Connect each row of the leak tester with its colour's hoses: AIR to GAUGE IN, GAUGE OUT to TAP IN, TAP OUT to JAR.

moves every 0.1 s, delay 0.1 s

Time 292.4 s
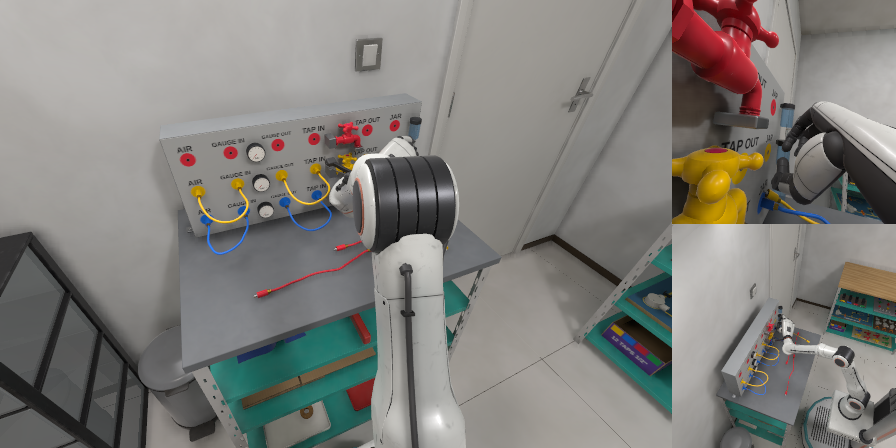C539 R545615469529552580567429522002t524549655i526584657m509560603r486558590l469556580e517550321 E477538

Rm499501502r500500503l500500502
Rr500499502l500500503
R500499499m500501502r500499502
Rm500501501
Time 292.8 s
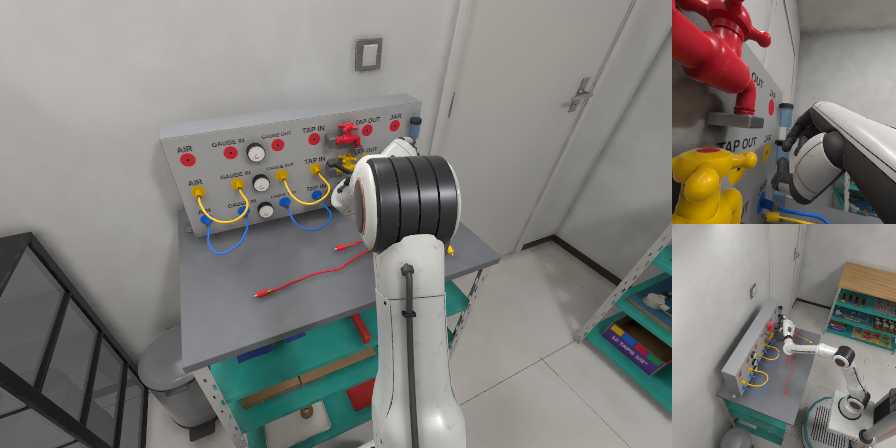C539 R545615469529552580567429522002t524549655i526585657m509561605r486557593l469556584e517550321 E477538

Rt501500500l501499501
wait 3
R501500500t500503500i500497500
Rt500505500i500494500
hold
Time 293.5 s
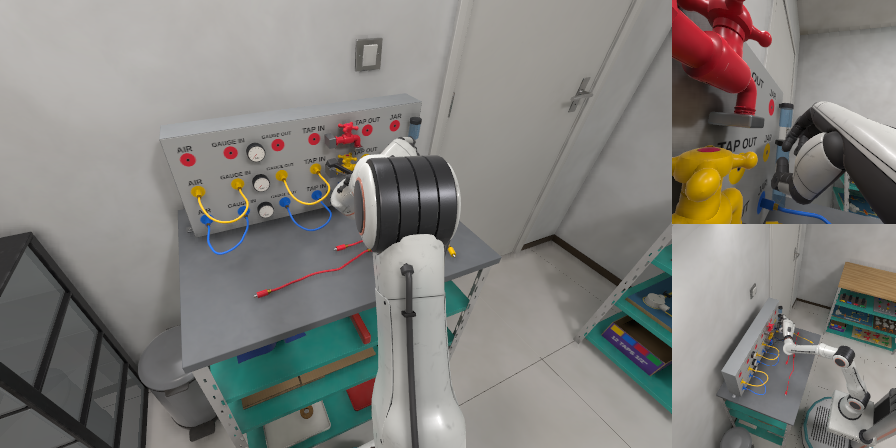C539 R545615469529552580567429522000t525551655i526583657m509562605r486557594l470555585e517551321 E477538

Rt500504500i501494499
Rt500503500i501494499
Rt500503500
Rt500504500i500497500
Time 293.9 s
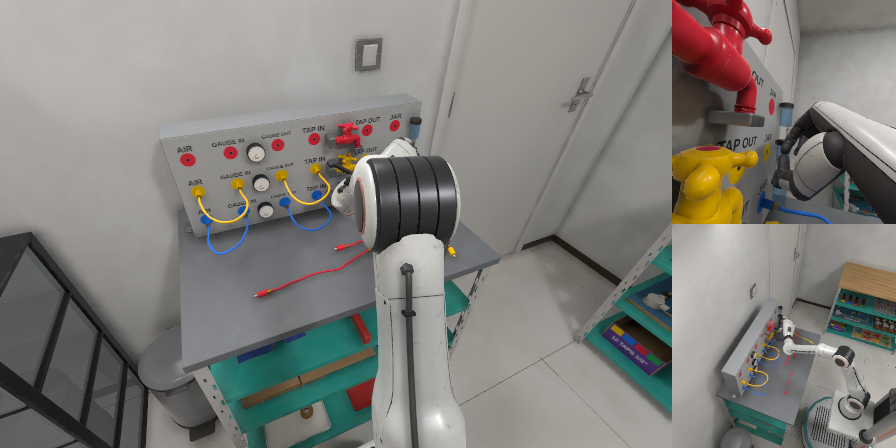C539 R545615469529552580567429522000t525555655i527576657m509561605r486557594l470555585e517551321 E477538

R500499500t500500499i500499500
R500498501t501506496i501493496m500500498r500500498l500501498
R499499502t500503498i500496498m500500495r500500496l501501496
R498500503t501505498i501494497r500500496
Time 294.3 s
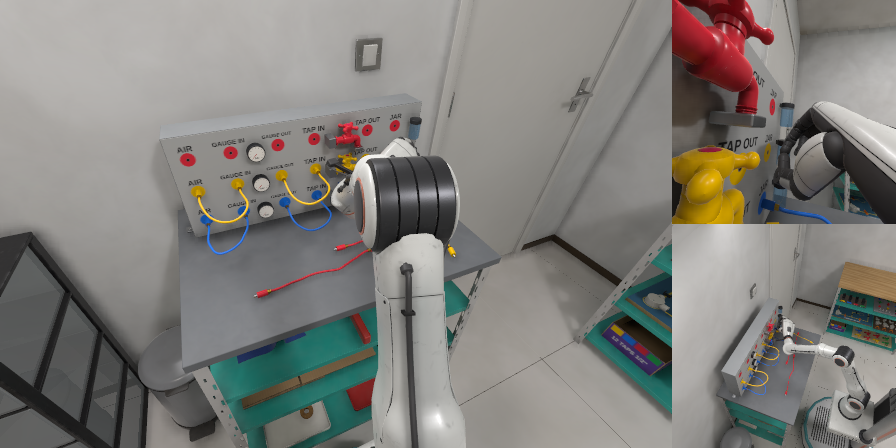C539 R545615470529552580567429522000t525557654i527574656m509561603r486557592l470556582e517551322 E477538

R498501504t500501500i500498500m500500495r500500496l501501496
R498501505m500500496r500500496l500500497
R499500504i501499499m500500496r500500496l500500497
R499499502m499501498r500501497l500501498
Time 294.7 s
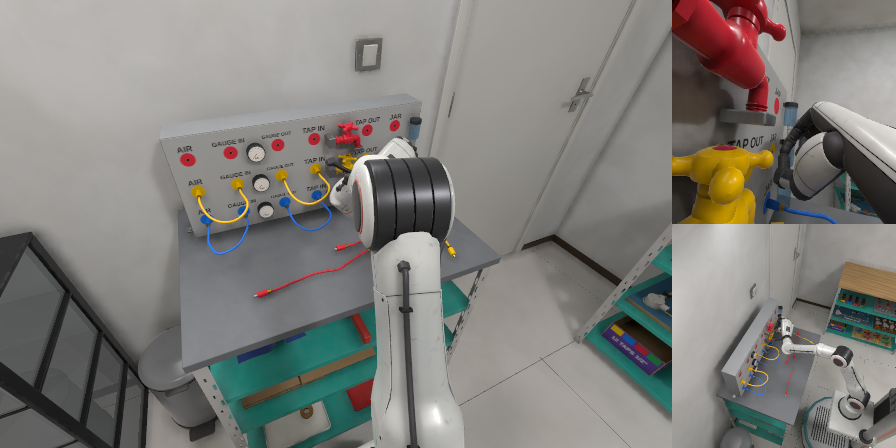C539 R544616473529552580567429522000t524556654i527574657m509562597r486557587l470556578e517552324 E477538

Rr499502498l500501499
hold
Rm501500500r500501500
Rl501500501
Rt500501499m501500501
Rt500499500i500502500m500500503r500500502l501499502
Rt500494500i499507500m500499506r500498504l501498504
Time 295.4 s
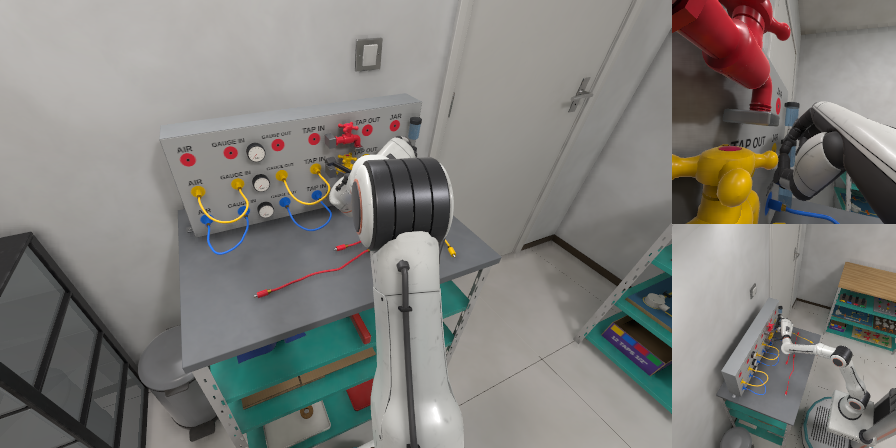C539 R544616473529552580567429522000t524556654i527575657m509562597r486559586l470557578e517552324 E477538

Rt500492500i499510500m499500508r500499507l501498504
Ri498508500r500499506l500498504
Rm500500503r500500503l500500503
Rr500500501
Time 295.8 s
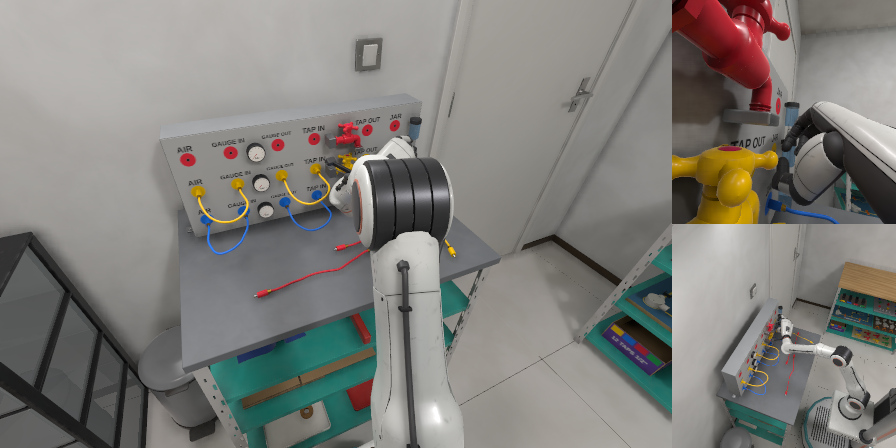C539 R544616473529552580567429522003t524549654i526585657m509562605r486557593l470555583e517552324 E477538

Rl500501501
R501498496
R501494484
R503491471t500497500i499503500
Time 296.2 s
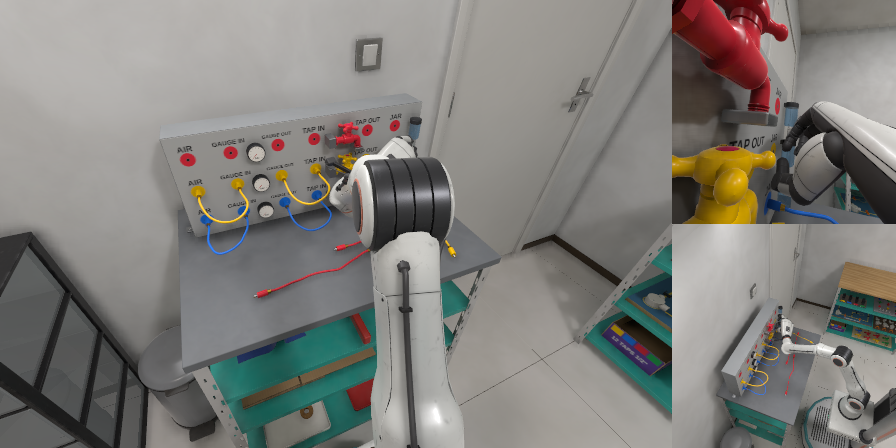C539 R544615470529552580567429522004t524548654i525585657m509562605r486557593l470556584e517551322 E477538

R508492462t500495500i499505500
R514497462
R511500475500500501500
R504500491
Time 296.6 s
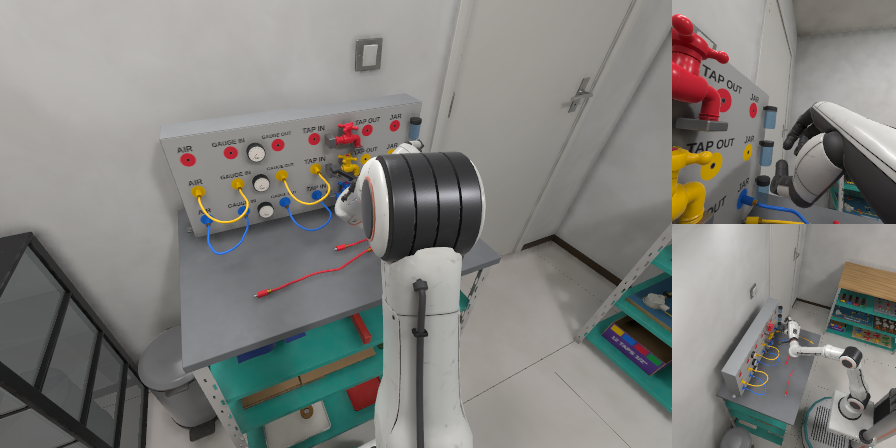C539 R548613456529552581567429522011t524544654i525590657m509562605r486557593l470556584e519544311 E477538

hold
hold
B500499500
B500493500
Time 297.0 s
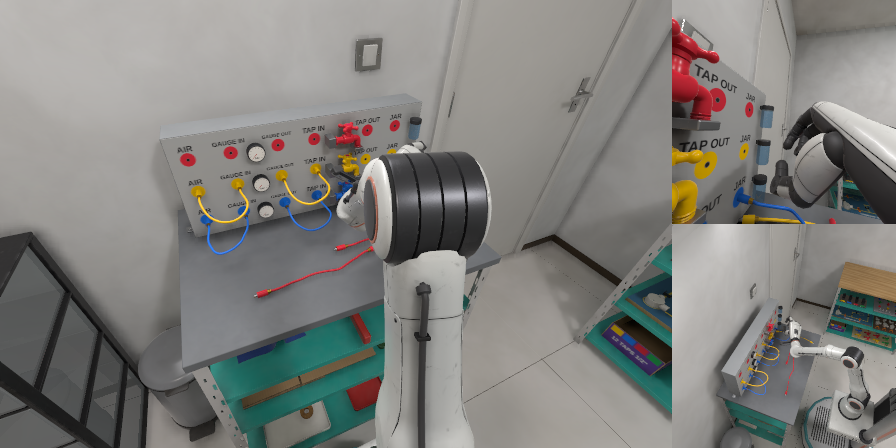C539 R548613456529552580567429522011t524543654i525590657m509562605r486557593l470556584e519544311 E477538

B500480500
B500466500
B501454501
B501445501
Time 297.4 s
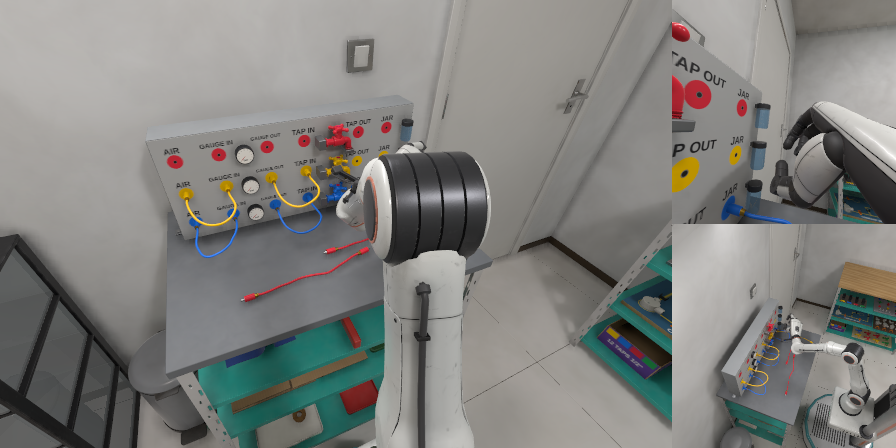C539 R548613456529552580567429521011t524543654i525590657m509562605r486557593l470556584e519544311 E477538

B501440501
B501439500
B501441500
B500447500
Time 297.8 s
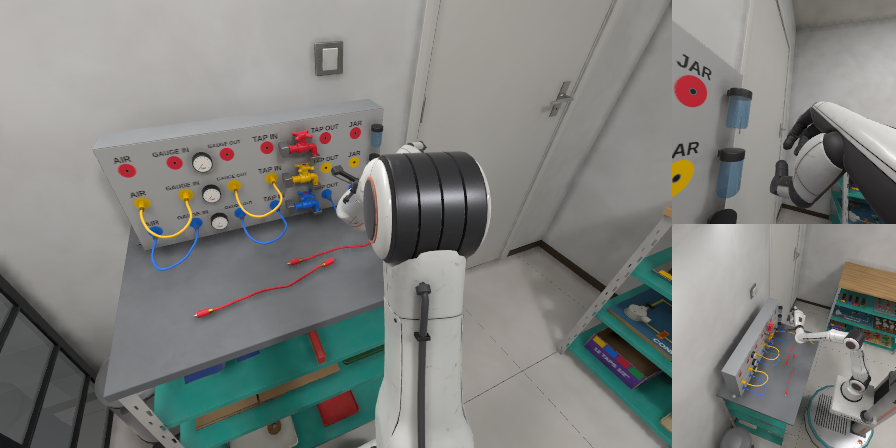C539 R548613456529552580567429522011t524543654i525590657m509562605r486557593l470556584e519544311 E477538

B500457501
B500468501
B500481500
hold
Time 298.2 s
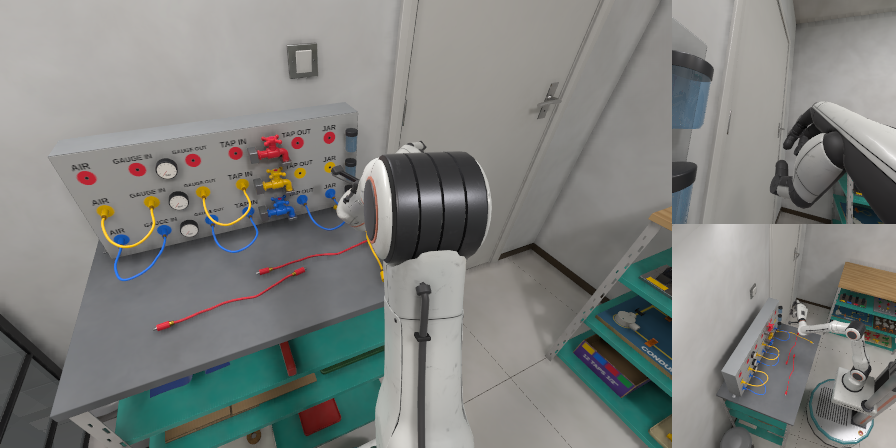C539 R548614456528552580567430522011t524543654i525590657m509562605r486557593l470556584e518544311 E477538

hold
hold
hold
hold
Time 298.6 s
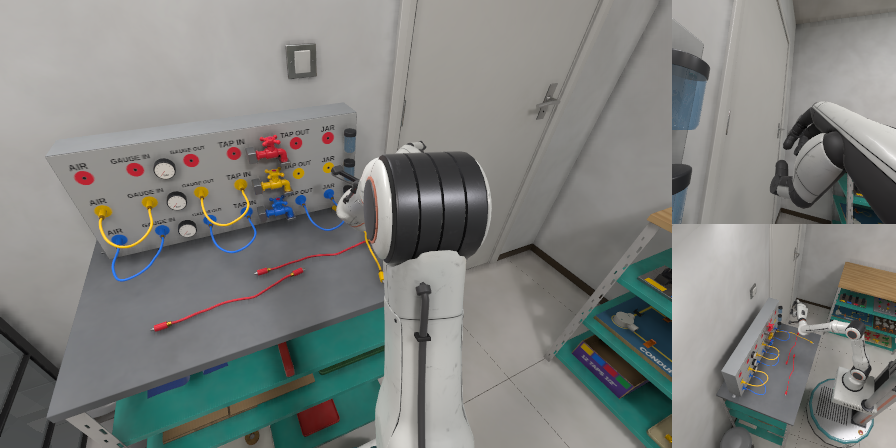C539 R548613456529552580567429522011t524543654i525590657m509562605r486557593l470556584e519544311 E477538

R495495497493498499500
R488492495485496498500
R483488492479494497500
R481489490476492496500
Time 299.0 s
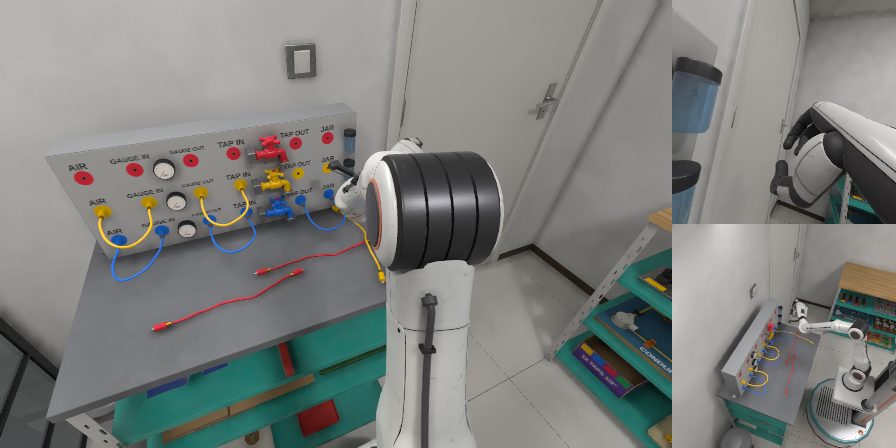C539 R544612454527566571564433538011t524543654i525590657m509562605r486557593l470556584e519541304 E477538

R481489488476490496500
R483492488477489497500
R485494488479488497500
R486496487482488498500
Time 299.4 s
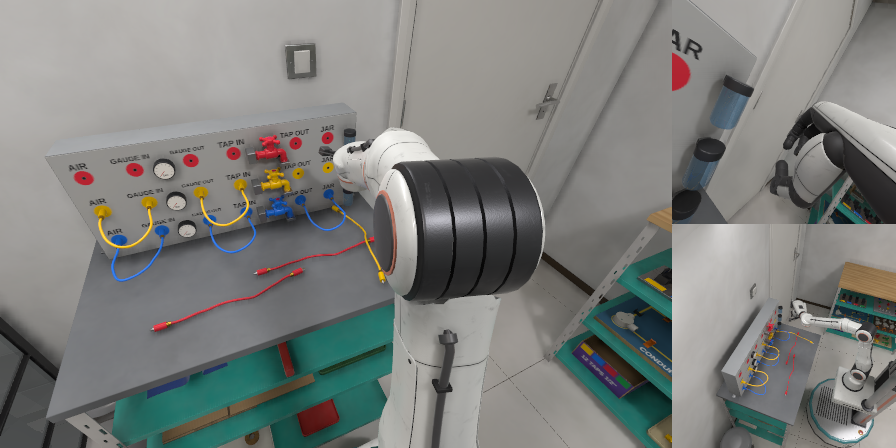C539 R535610449521584549551448568011t524543654i525590657m509562605r486557593l470556584e520538294 E477538

R487498487483488498500
R488500487484488498500
R490502487485488498500
R491502487486488498500
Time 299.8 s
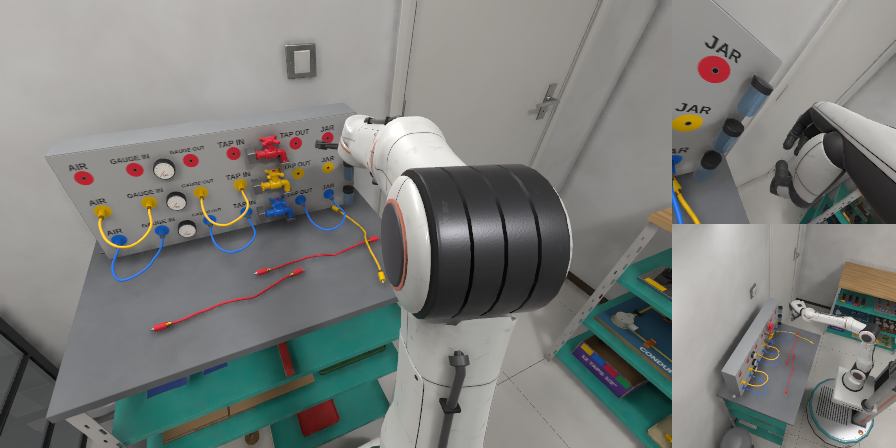C539 R530610442517593532536464586011t524543654i525590657m509562605r486557593l470556584e521537291 E477538

R492503487486487499500
R493503487486486500500
R494504486487486500500
R494505485487485500500
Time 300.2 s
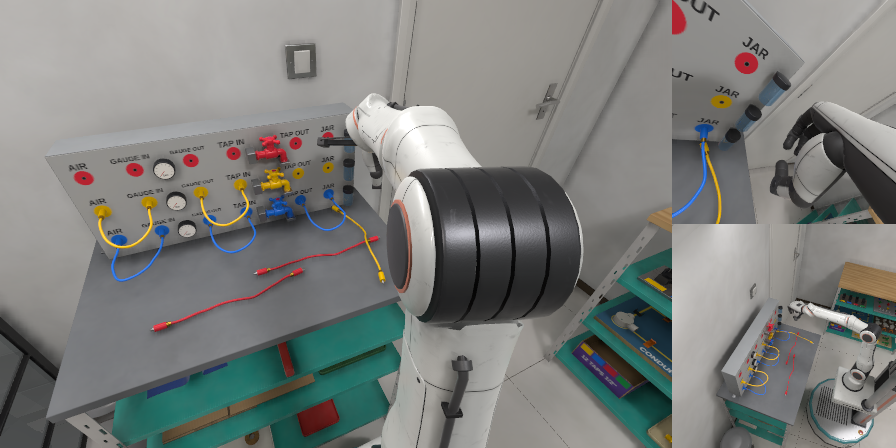C539 R526611437515597517517481597011t524543654i525590657m509562605r486557593l470556584e522537290 E477538

R494506485487484501500
R495506484487483502500
R496508483487481503500
R497508482487479504500
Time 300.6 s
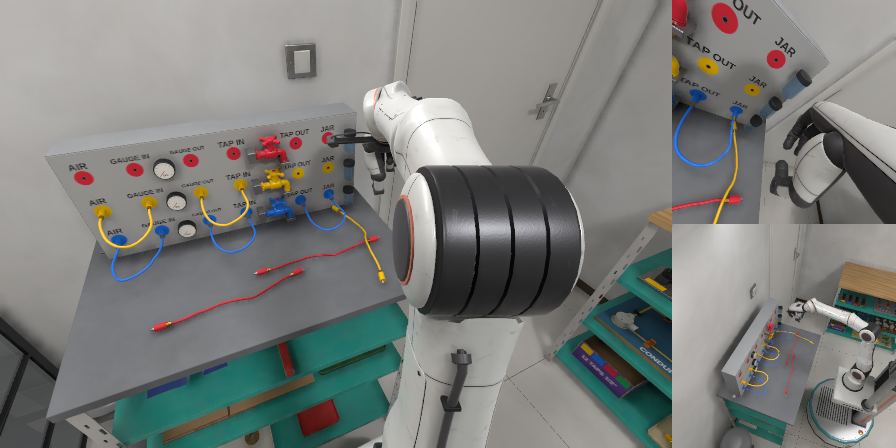C539 R524614429511599502491499600011t524543654i525590657m509562605r486557593l470556584e523537292 E477538

R498509480486477505500
R500510478486475506500
R502512477486473507500
R504513476486472508500
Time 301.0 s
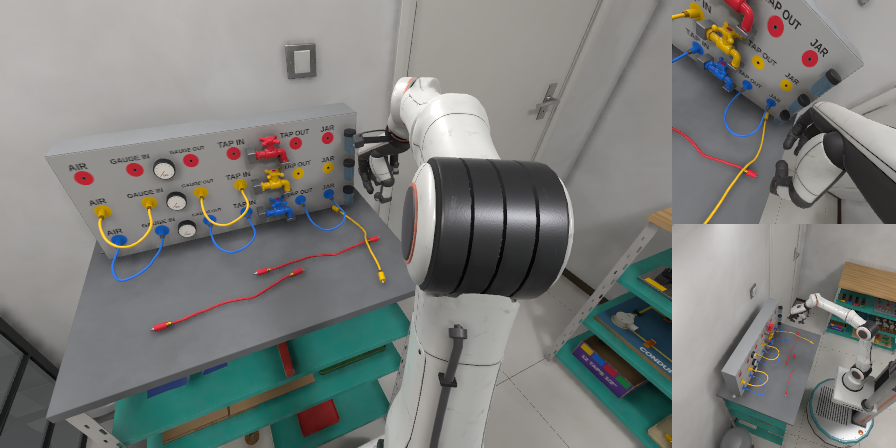C539 R523618420507599487455515588011t524543654i525590657m509562605r486557593l470556584e526539299 E477538

R504513475486472510500
R505514474486472511500
R506515473486472511500
R505516473487473511500
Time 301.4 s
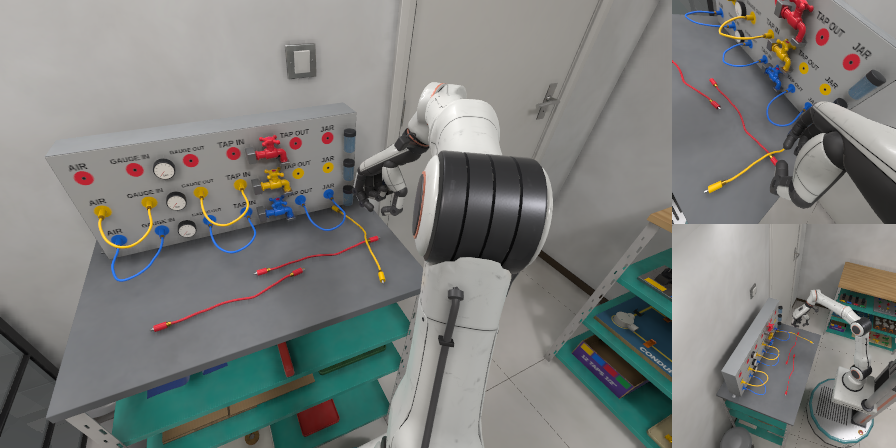C539 R525623409502596472421518558011t524543654i525590657m509562605r486557593l470556584e531545311 E477538

R505517472487472511500
R504518472487472510500
R503518473488474509500
R502518476489476509500
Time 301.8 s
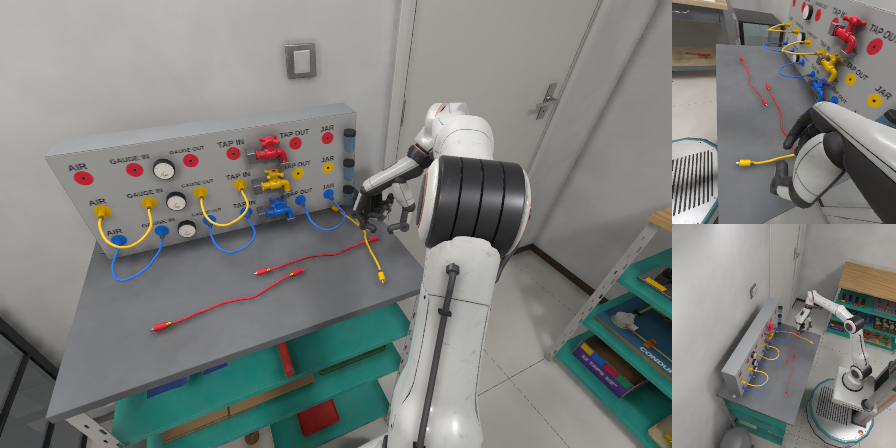C539 R526630397502592460402511518011t524543654i525590657m509562605r486557593l470556584e535552322 E477538

R501517479490480508500
R500517483491484506500
R500515488493489504500
R500513492495493502500
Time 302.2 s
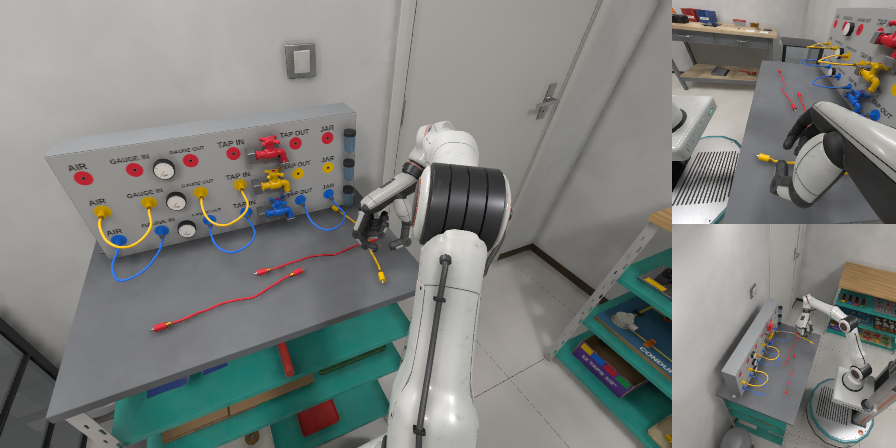C539 R527637390504588452400501492011t524543654i525590657m509562605r486557593l470556584e535558329 E477538

R500508495
R500504496499499500500
hold
hold
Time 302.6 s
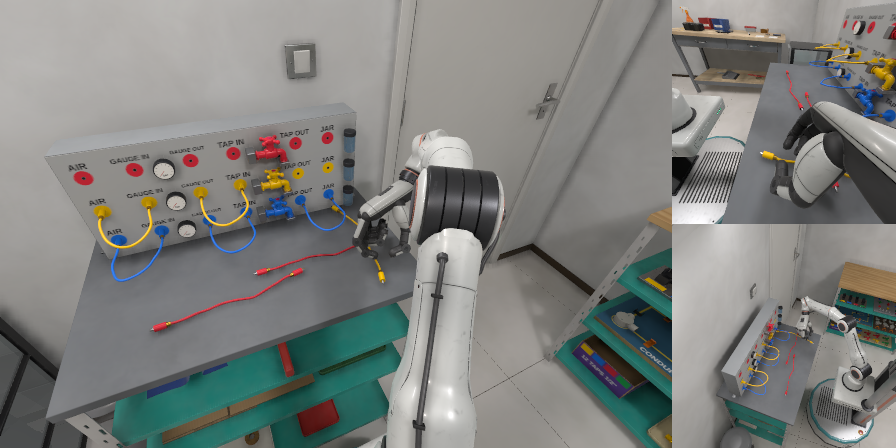C539 R527640389505587450401500489011t524543654i525590657m509562605r486557593l470556584e535559330 E477538

hold
R500499499
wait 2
R498503492
R497507485501501501500
R496508482
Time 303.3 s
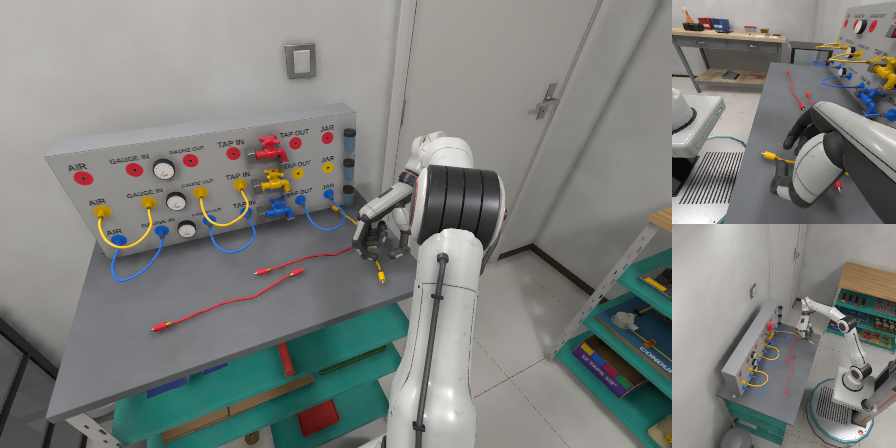C539 R526641386505587451401500490011t524543654i525590657m509562605r486557593l470556584e535557328 E477538

R497507483
R497509489501500500500
R499511493
R499510497
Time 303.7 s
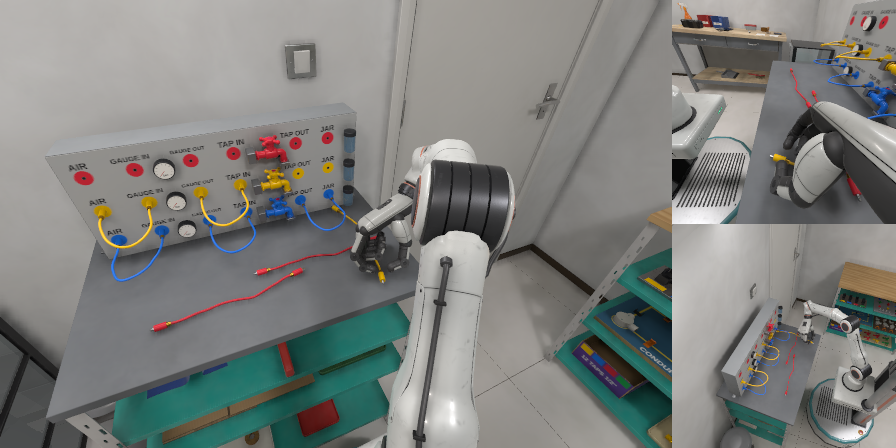C539 R525646381504587452400499490011t524543654i525590657m509562605r486557593l470556584e534554325 E477538

R500507499
hold
R500500499
hold
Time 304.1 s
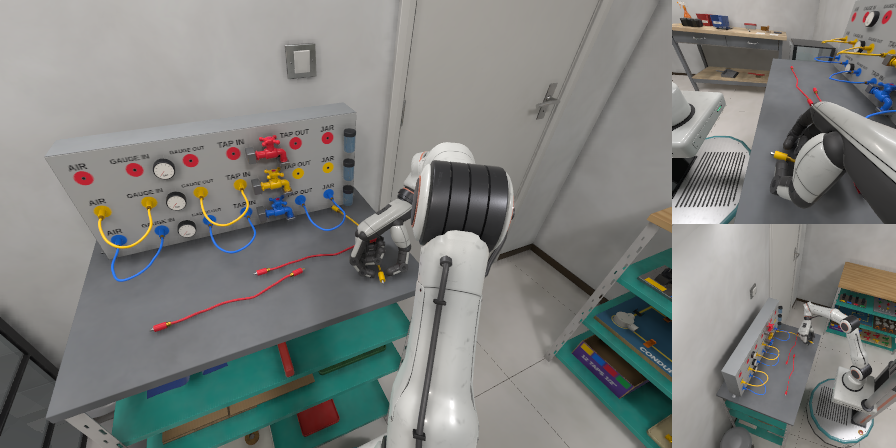C539 R525648381504587452400499490011t524543654i525590657m509562605r486557593l470556584e535555326 E477538

hold
R500500499
R500502499
R500503499
R500503499
R500502499t500507500i500496500
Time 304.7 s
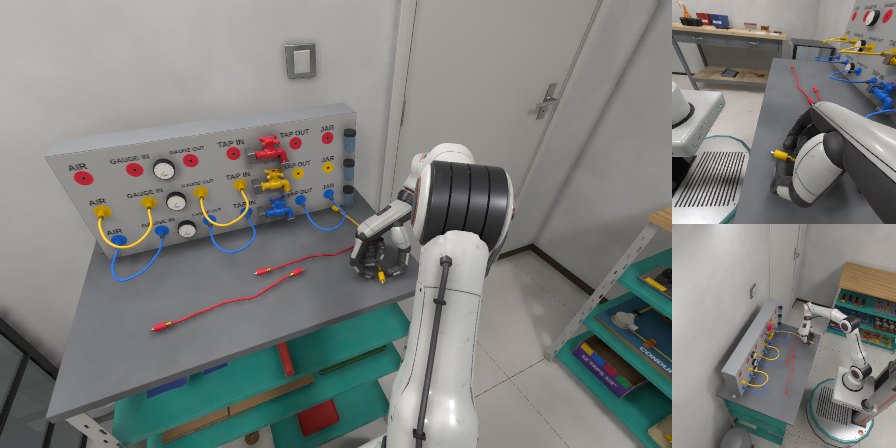C539 R525649381504587452400499490011t524543654i525590656m509562605r486557593l470556584e535555326 E477538

hold
Ri501496501
R500503499i500496501
Ri500496501
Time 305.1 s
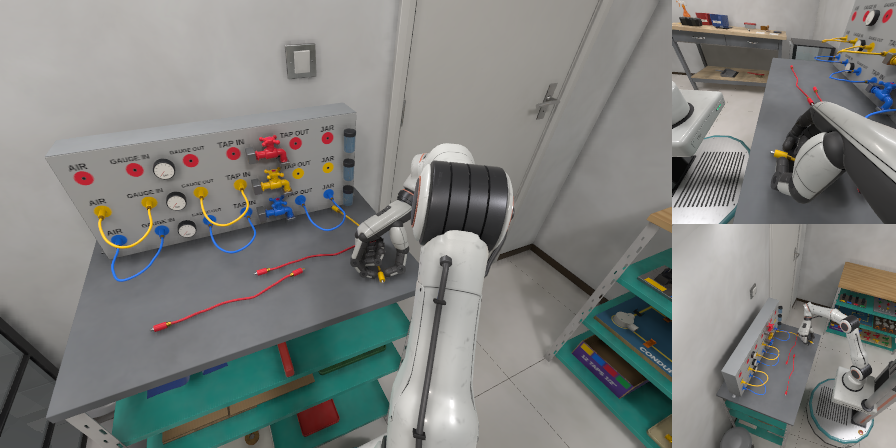C539 R525649381504587452400499491002t525550654i526586656m509562605r486557593l470556584e535555326 E477538

Rt499501501i500496501
Rt499502501i500495501
R501503498t499499500i500499500
Rt500505498i501495498m500500498r500500499l500500499
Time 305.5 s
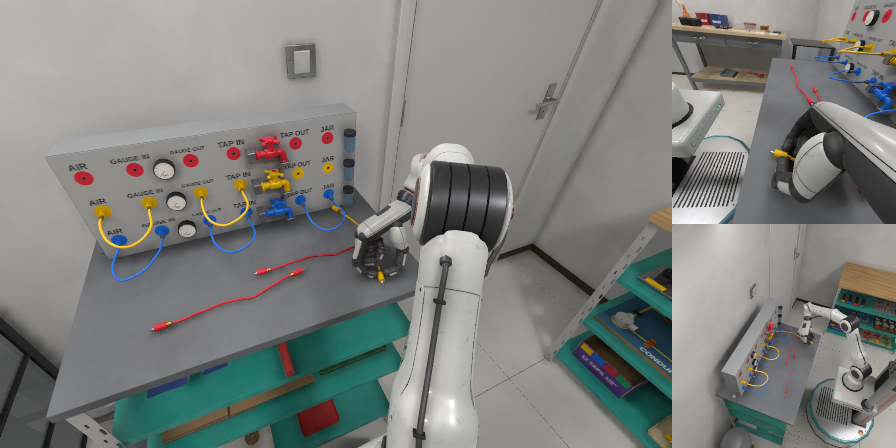C539 R525649381504588452400499491000t525550655i526581657m509562605r486557593l470556584e535555326 E477538

Rt500510496i502490495m500500495r500500496l501500496
R501502498t501514495i503487494l501501496
Ri502488494m500500495r500500496l501501496
Rm500500496r500500496l501501496
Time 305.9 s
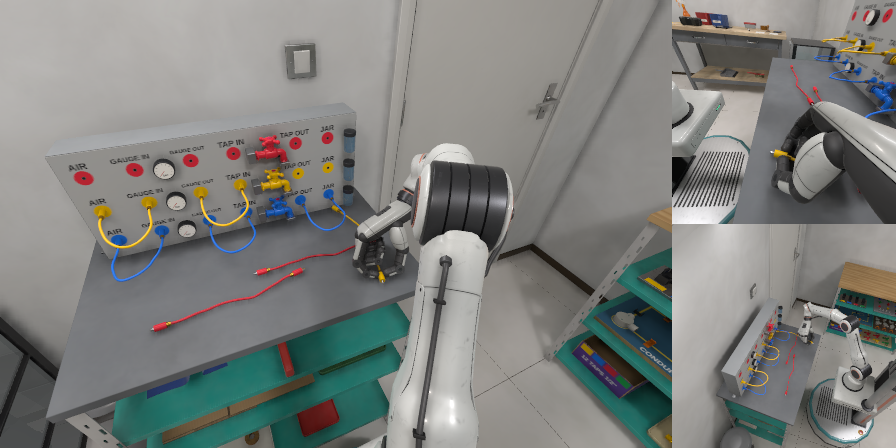C539 R525649381504588452400499491000t526552654i527580656m509562600r486557590l470556581e535555326 E477538

R500503498m500500496r500500496
Rm500500496r499501496l500501497
Rm500500496r499501496l500501497
Rm500500496r500501496l500501497
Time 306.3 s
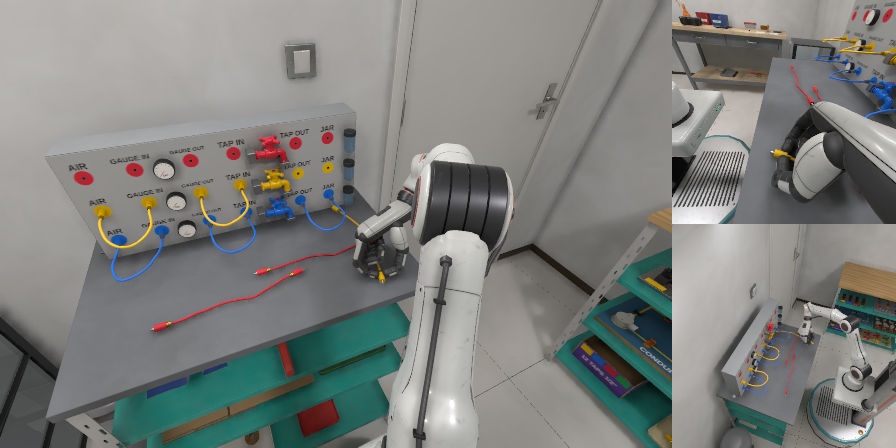C539 R525649381504588452400499490000t526552654i526580656m509562595r486557585l470558576e535555326 E477538

R500499498m500501496r500501497l500501497
R500494498
R501486494t501513494m500502498r499502498l500501498
R502477487500499501500t501509496i502491496m500501498
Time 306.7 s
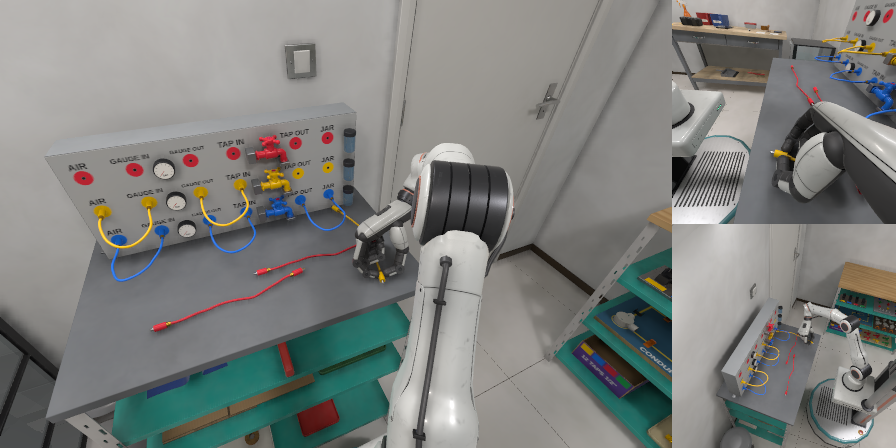C539 R525648380504587452400499490000t525552654i526580656m509563590r486558581l469559573e534554325 E477538

R502466480500498500500t500505498i501494498
R502452477500497500500t500506497i501493497r500502499
R502455480t500508497i501492496
R502474489t501509496i502490495
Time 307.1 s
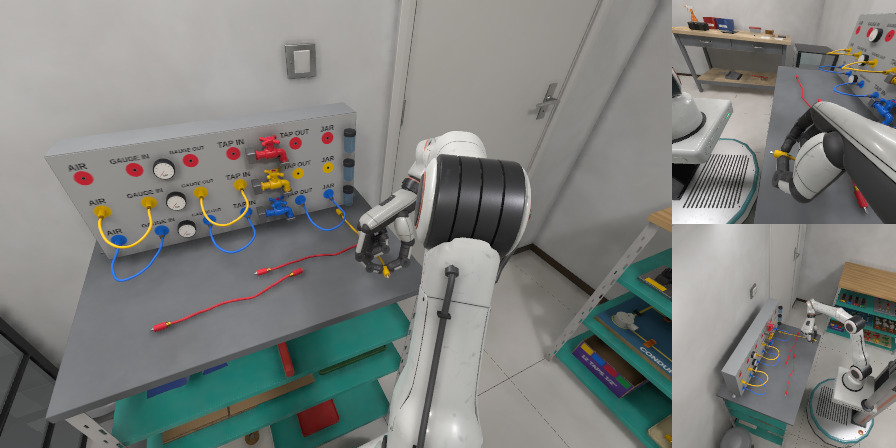C539 R526631373505588453401499487000t525552654i526580657m509564589r486561580l469559572e533546314 E477538

R501492496t501511495i502489494
R500498499t501512495i502488494
Rt502513494i503487493
hold
